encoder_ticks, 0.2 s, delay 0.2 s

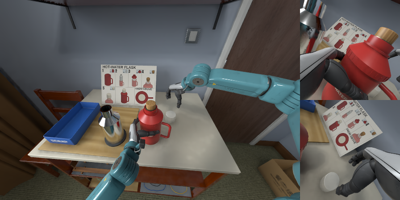R joints 103 66 -92 109 -112 61 -139, 558 -308 156, 0 0 -100, 99 14 0, 78, tips 15 0 124, 21 93 126, 4 93 125. L joints 28 4 -58 109 -28 -49 123, 484 -133 107, 37 -89 -27, -93 -38 -1, 96, tips 17 15 122, 23 -101 125, 6 -100 126. Torso joints 243. Base. Head -20 37. Camera 175 -29 511, 75 -27 -61, -34 -94 0
3224,2803,1003,3290,774,2739,468,78,15,0,124,21,93,126,4,93,125,2367,2099,1389,3288,1726,1489,3449,96,17,15,122,23,-101,125,6,-100,126,243,0,0,2048,1823,2474

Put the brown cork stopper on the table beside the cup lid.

3324,2759,1076,3306,868,2888,474,78,15,0,124,21,93,126,4,93,125,2368,2099,1389,3284,1731,1488,3450,86,13,-1,124,21,-71,127,4,-85,126,243,0,0,2048,1824,2474
